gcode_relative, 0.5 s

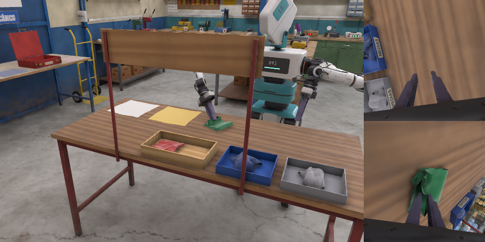R 484 -234 835, 36 58 -73, 18 72 67, 15. L 467 257 941, 32 -12 -94, -95 -2 -32, 37. Base. Camera 1982 501 1523, -77 -50 -39, -54 84 0

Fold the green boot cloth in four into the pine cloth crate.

T1 G91 G1 X-10.2 Y-38.5 Z6.1 A-0.3 B0.4 C0.0 S20.6
